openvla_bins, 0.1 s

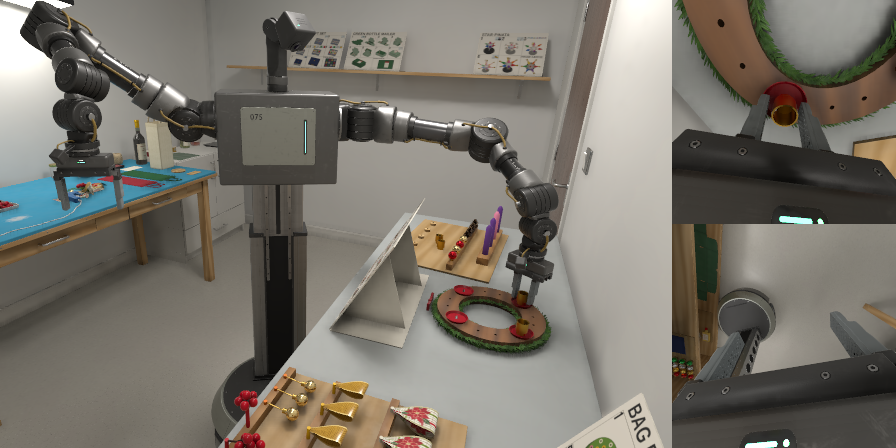R -583 -48 1021, -3 94 35, -99 3 -16, 110. L 526 204 1196, -3 94 35, -57 -30 76, 37. Base. Camera 645, 3 -94 -35

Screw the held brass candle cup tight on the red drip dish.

128 128 128 128 128 128 255 128 128 128 129 90 114 86 128 128 128
